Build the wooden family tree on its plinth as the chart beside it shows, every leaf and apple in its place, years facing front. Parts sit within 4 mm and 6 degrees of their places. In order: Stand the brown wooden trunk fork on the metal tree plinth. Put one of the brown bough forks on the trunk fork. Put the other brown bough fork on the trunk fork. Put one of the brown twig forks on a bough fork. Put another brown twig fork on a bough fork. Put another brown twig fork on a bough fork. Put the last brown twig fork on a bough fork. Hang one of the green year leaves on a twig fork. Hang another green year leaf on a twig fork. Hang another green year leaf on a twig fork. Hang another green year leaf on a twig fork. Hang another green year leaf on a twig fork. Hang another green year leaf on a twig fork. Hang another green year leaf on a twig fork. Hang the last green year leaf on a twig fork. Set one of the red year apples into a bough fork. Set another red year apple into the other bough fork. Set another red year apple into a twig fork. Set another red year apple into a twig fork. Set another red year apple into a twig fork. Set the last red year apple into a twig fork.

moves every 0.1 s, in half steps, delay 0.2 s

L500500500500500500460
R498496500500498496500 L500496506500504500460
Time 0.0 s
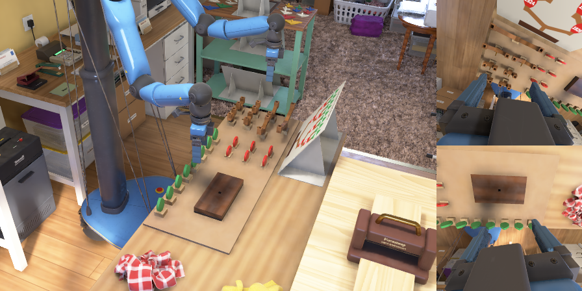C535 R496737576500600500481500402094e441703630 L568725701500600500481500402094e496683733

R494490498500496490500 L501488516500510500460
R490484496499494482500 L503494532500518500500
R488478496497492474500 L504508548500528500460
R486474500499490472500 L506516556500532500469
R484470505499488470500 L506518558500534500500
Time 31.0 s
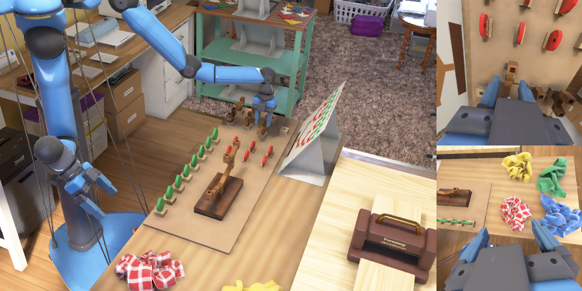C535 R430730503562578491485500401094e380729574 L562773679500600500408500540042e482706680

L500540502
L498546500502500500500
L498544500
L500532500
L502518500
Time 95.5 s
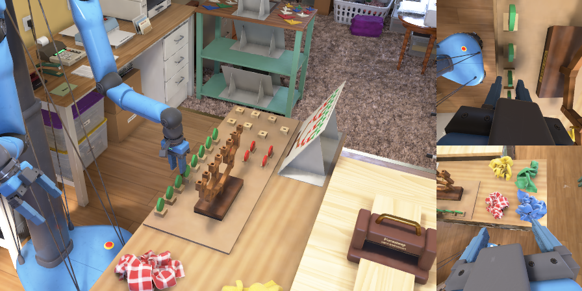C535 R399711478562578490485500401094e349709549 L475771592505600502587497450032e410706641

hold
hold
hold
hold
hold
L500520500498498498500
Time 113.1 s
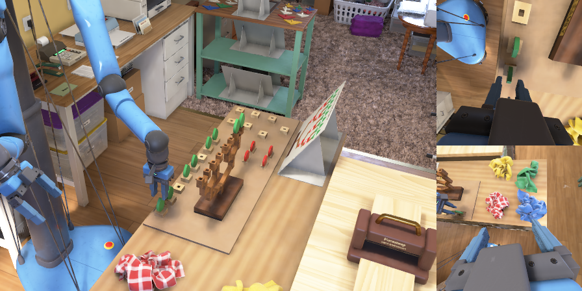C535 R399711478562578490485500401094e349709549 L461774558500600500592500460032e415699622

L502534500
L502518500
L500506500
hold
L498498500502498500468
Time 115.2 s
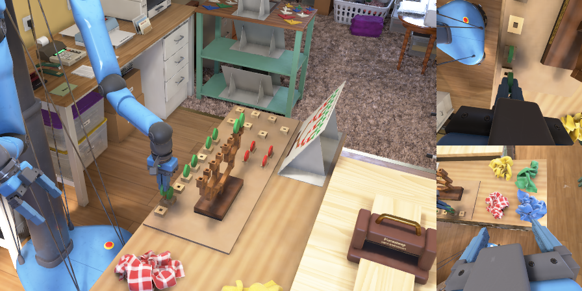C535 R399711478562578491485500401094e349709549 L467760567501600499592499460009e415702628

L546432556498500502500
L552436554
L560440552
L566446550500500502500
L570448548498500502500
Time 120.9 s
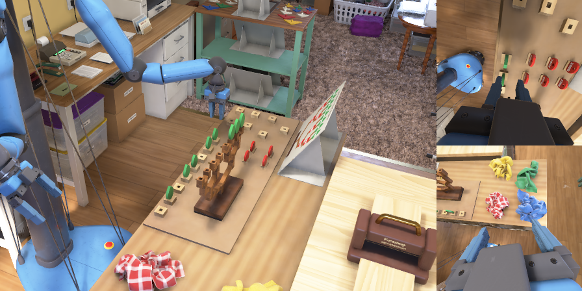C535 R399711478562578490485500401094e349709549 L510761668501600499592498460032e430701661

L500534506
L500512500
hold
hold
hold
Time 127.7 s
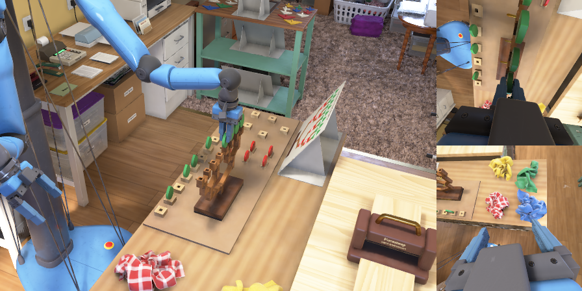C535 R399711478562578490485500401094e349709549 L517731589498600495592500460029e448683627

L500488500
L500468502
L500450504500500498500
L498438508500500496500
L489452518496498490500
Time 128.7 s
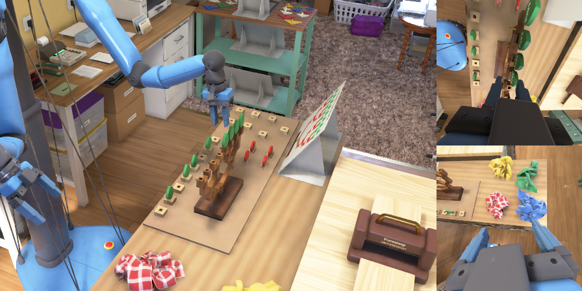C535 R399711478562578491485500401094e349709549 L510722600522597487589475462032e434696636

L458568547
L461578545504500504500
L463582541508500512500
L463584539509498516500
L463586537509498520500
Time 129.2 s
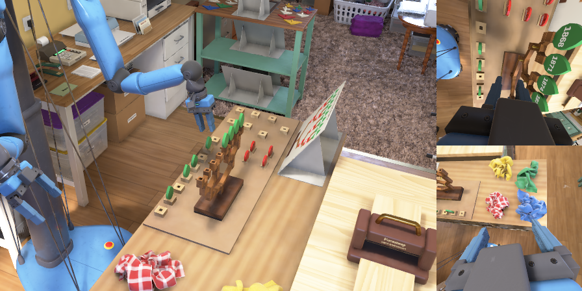C535 R399711478562578490485500401094e349709549 L500740611523597488589475461032e416706647

L463586537511500522500
L467584535511500520500
L471580531509500518500
L477570523506500514500
L488554512504500508500
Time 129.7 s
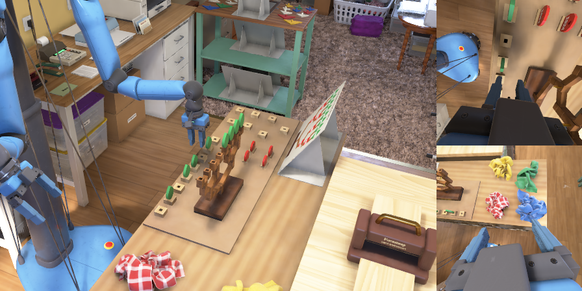C535 R399711478562578490485500401094e349709549 L490766622502600499592498460032e413707649

L494532504
L498512500
hold
hold
L500520500
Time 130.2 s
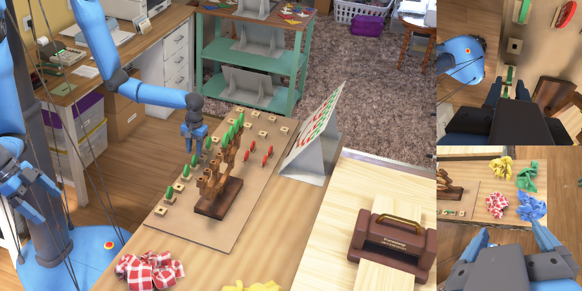C535 R399711478562578490485500401094e349709549 L489772622500600500592500460032e413707649

L502540500
L502542500
L502534500
L500518500
hold
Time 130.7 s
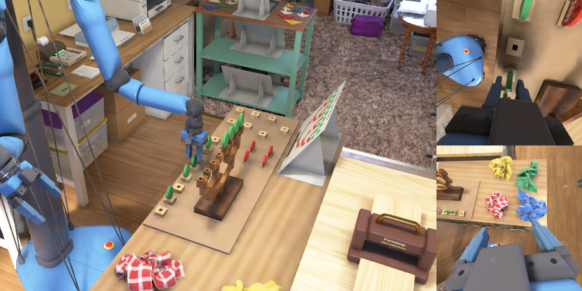C535 R399711478562578490485500401094e349709549 L489781622500600500592500460032e415706648

L498498502500500498500
L498500502500500498468
L500500500
hold
hold
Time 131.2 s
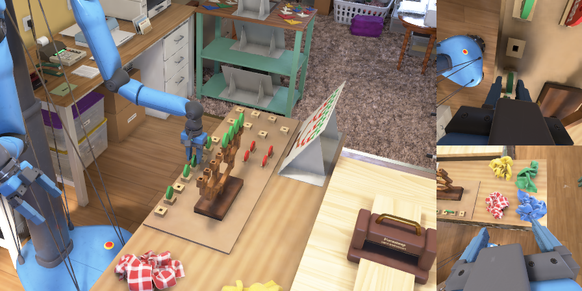C535 R399711478562578490485500401094e349709549 L489781623501600500592499460032e414706648

hold
hold
hold
hold
hold
hold
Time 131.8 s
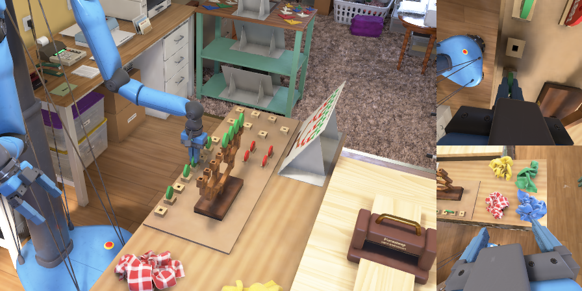C535 R399711478562578490485500401094e349709549 L489781623501600500592499460009e414706648

L500484500
L500468500
L500458498
L500454494
L507442482
L515428468500500502500
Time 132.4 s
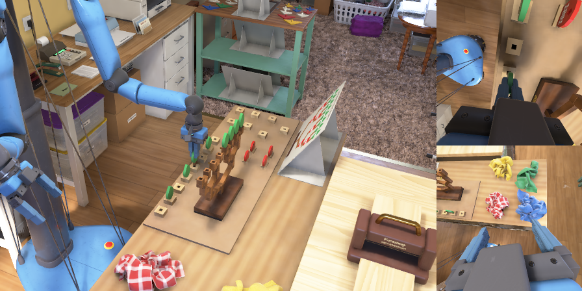C535 R399711478562578490485500401094e349709549 L489771621501600500592499460009e413707649

L519416459
L521414455
L522414451498500502500
L522414449
L526418445
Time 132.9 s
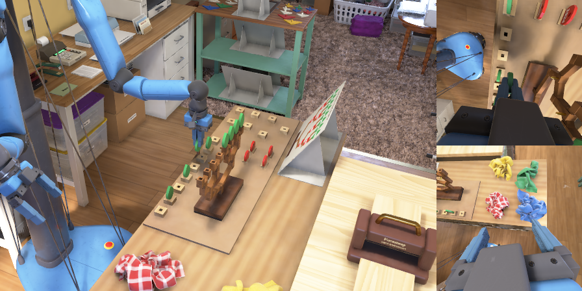C535 R399711478562578490485500401094e349709549 L494750611500600499592500460009e422703643

L528424439
L530430433498500502500
L534438427
L536448423498500500500
L534458425496500500500
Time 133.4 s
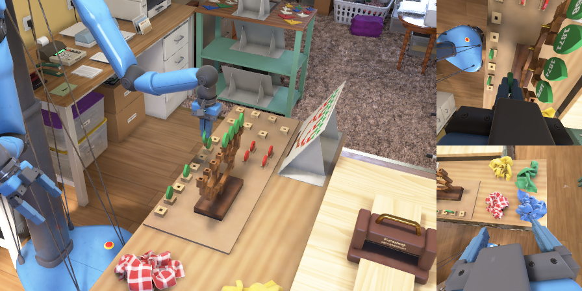C535 R399711478562578490485500401094e349709549 L503728590499600498592500460009e436693631

L526470439
L519480457
L511490478
hold
hold
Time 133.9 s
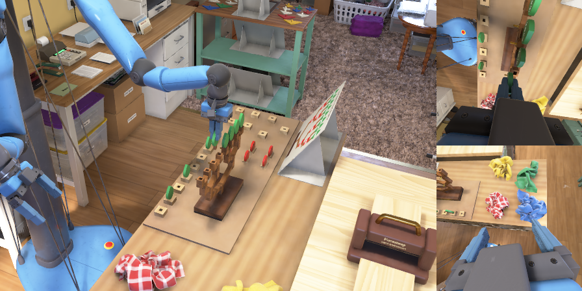C535 R399711478562578490485500401094e349709549 L509722578499600497592500460009e444683622

hold
hold
L512506496
L522512493500502500500
L518516495
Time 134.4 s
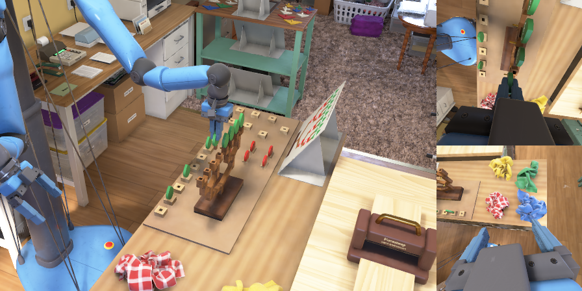C535 R399711478562578490485500401094e349709549 L510723578499600497592500460009e445683622

L508518496
L504516500496500502500
L502512504494500502500
L502512506494500502500
L500516506496500502500
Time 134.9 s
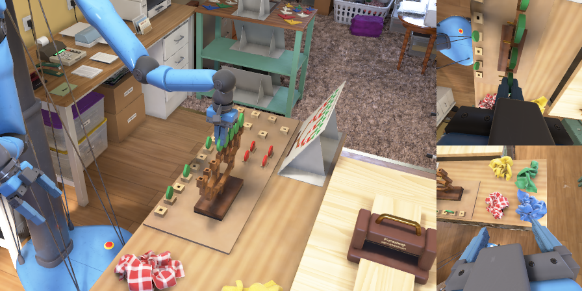C535 R399711478562578490485500401094e349709549 L513728578498600494591500459009e447681622

L502518504496500502500
L502518504496500502500
L500510502496500502500
hold
hold
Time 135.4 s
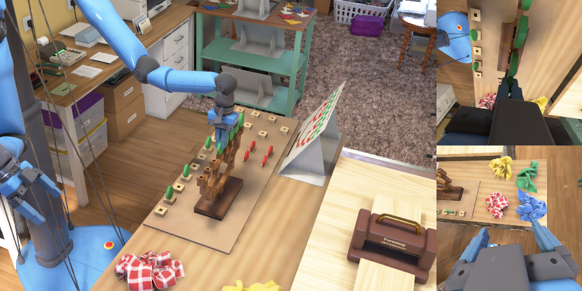C535 R399711478562578490485500401094e349709549 L513732578496599490591500460009e447682624

hold
L500500500500500500523
hold
hold
hold
hold
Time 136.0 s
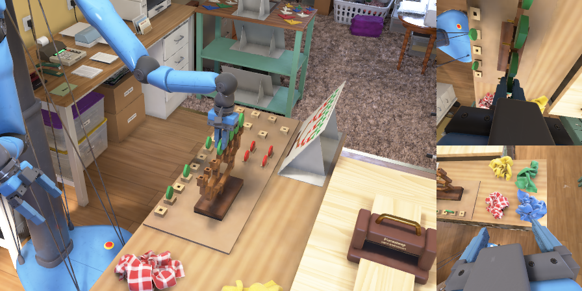C535 R399711478562578490485500401094e349709549 L513732578496599490591500460029e447682624

hold
L500496500
L500476502
L500454506
L498436508
L490436506500500496500
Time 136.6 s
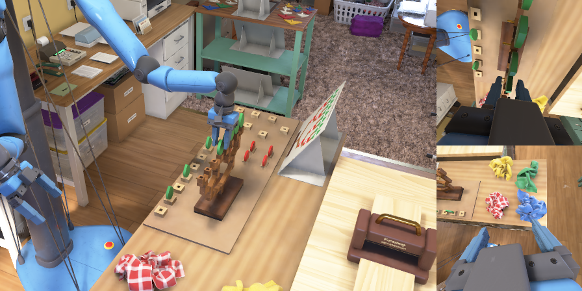C535 R399711478562578490485500401094e349709549 L513728579496599490591500459032e447682624

L464472499498500488500
L434518494499500482500
L422550492499498482500
L424566490498498486500
L428576490500500492500
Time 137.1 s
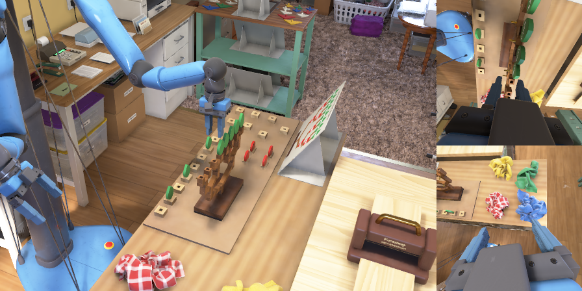C535 R399711478562578491485500401094e349709549 L504722579506599489591490460032e434693627

L432580492504500496500
L436582492506500502500
L438584492508500506500
L438586494508500510500
L438586496508500512500
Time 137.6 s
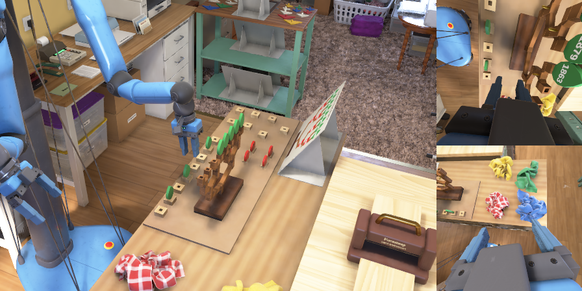C535 R399711478562578490485500401094e349709549 L484744576510599492591487460032e418702632

L442584496508500510500
L450580496508500510500
L466566497
L484546497502500502500
L494524500
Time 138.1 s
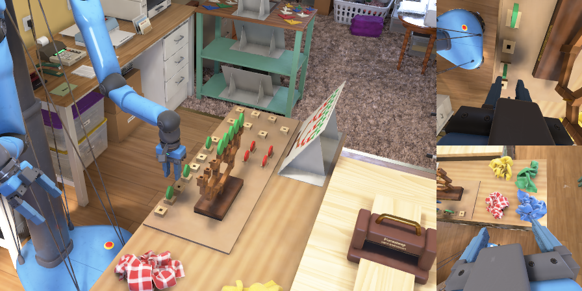C535 R399711478562578490485500401094e349709549 L468769575501600500591499459032e413704633

L500506500
hold
hold
L500520500
L500540498500498502500
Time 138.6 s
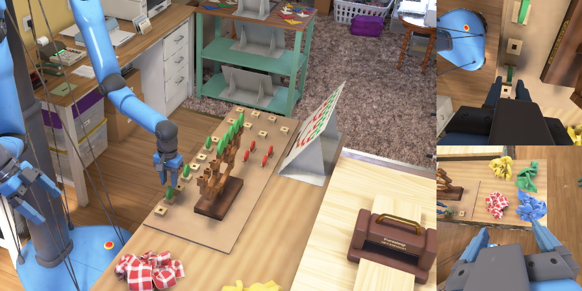C535 R399711478562578490485500401094e349709549 L468772575500600500591500459032e413704632

L500542498
L502534500
L500518500
hold
hold
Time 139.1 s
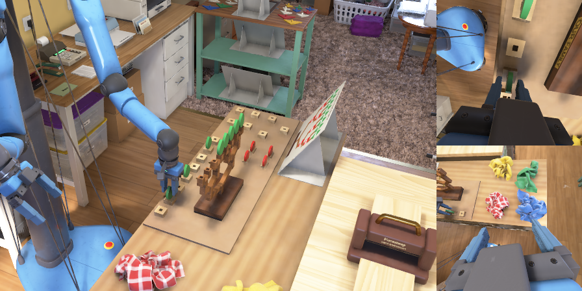C535 R399711478562578490485500401094e349709549 L468781574499600500592501460032e415702631

L500500500500500500468
L500500500
hold
hold
hold
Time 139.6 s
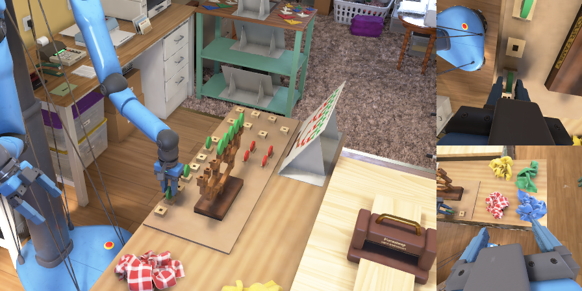C535 R399711478562578490485500401094e349709549 L468781574499600500592501460014e415702631

hold
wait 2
L500484500
L500468500
L500460500
L500456500500500500500
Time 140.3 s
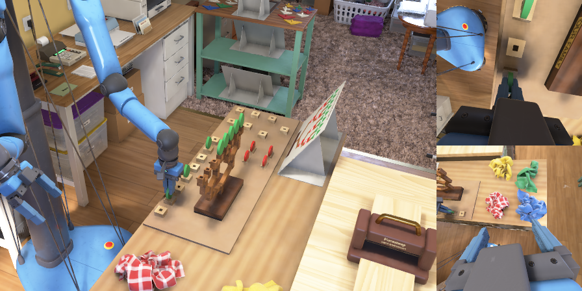C535 R399711478562578490485500401094e349709549 L468779574500600500592501460009e414703631

L502444500
L506432500
L516424499498500500500
L524418497
L534418497498500502500
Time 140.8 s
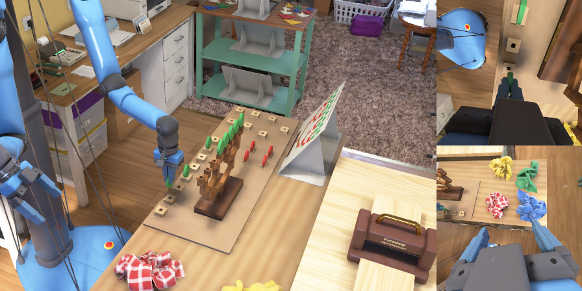C535 R399711478562578490485500401094e349709549 L469763574500600500592500460009e414703632

L544418495498500504500
L554420492496500504500
L562424490496500502500
L568432490494500502500
L574436490494500502500
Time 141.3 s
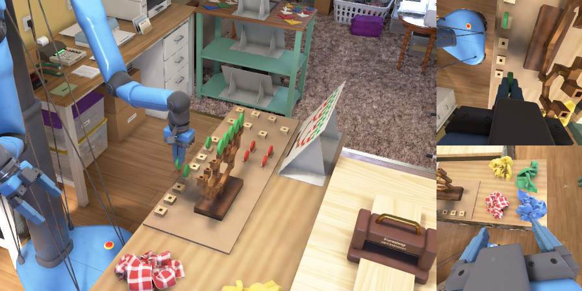C535 R399711478562578490485500401094e349709549 L483738572498600496592500460009e425697626

L576442490494500502500
L572448490494500502500
L558462492494500502500
L542474493
L520486497498500500500
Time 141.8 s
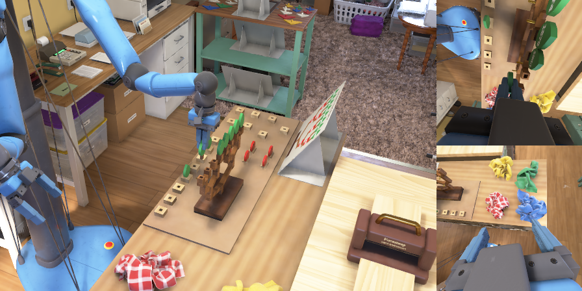C535 R399711478562578490485500401094e349709549 L501724570495599490592500460009e442684620

hold
hold
hold
L512508494
L522516489
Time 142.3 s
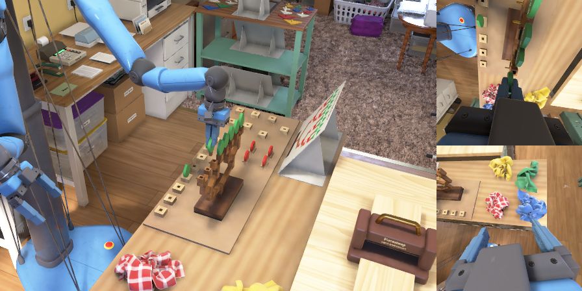C535 R399711478562578490485500401094e349709549 L505722569495599489592500460009e444682620

L516520491
L506520494
L500518496
L496516496502500498500
L496518496504500498500
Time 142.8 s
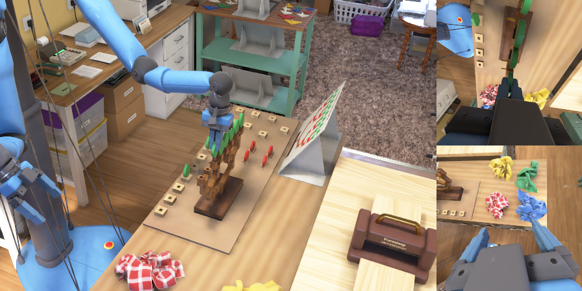C535 R399711478562578490485500401094e349709549 L508727567495599489592500460009e446680618

L496518496506500498500
L498510496
hold
hold
hold
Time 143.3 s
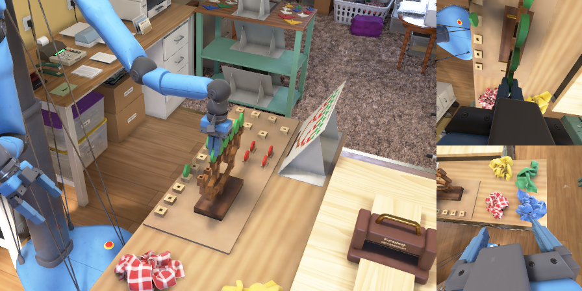C535 R399711478562578490485500401094e349709549 L508731566496600492592501460009e445680617

hold
hold
hold
L500500500500500500523
hold
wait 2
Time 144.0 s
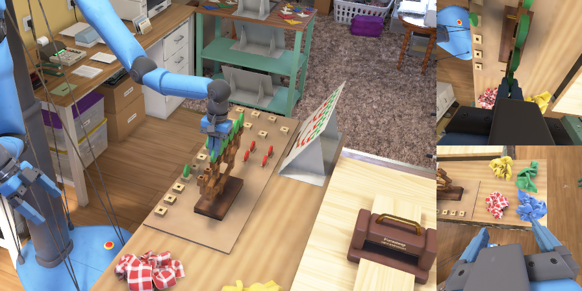C535 R399711478562578490485500401094e349709549 L508731566496600492592501460016e445680617

hold
hold
L500496500
L500476502
L500452504
L498436506
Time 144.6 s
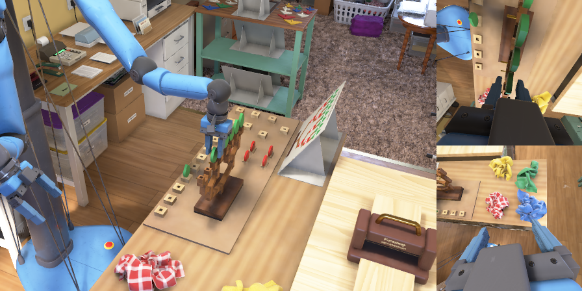C535 R399711478562578490485500401094e349709549 L508730566496600492592501460032e445679617

L488436512
L461476519502500500500
L433526524
L423558526502500498500
L425570528502500498500
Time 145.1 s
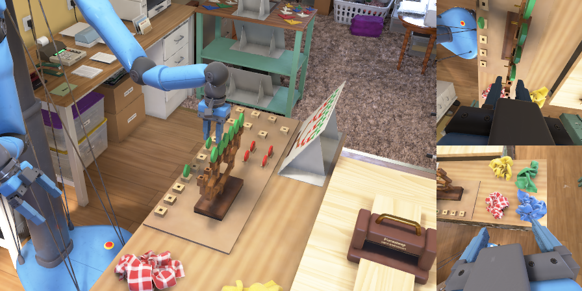C535 R399711478562578491485500401094e349709549 L502719569497600493592500460032e440685620

L431574534504500500500
L443574544
L462572563502500500500
L480566577502500500500
L495558586502500500500
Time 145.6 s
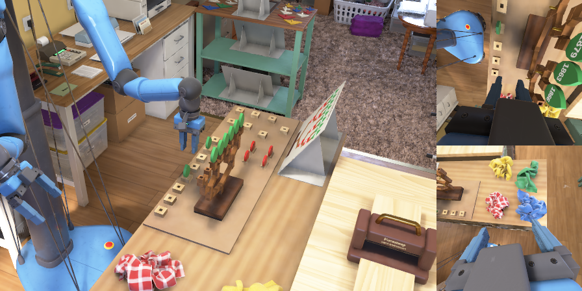C535 R399711478562578491485500401094e349709549 L483738579498600495592500460032e422700632

L507554592
L515550595502500498500
L521544593504500498500
L525540593
L527538595
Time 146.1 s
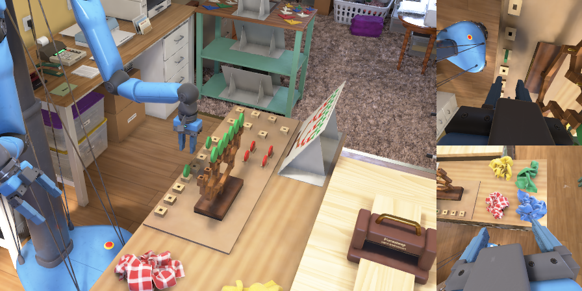C535 R399711478562578490485500401094e349709549 L484754605499600497592500460032e415706644

L529536595502500498500
L533534595
L535534595
L537532593504500498500
L535528587
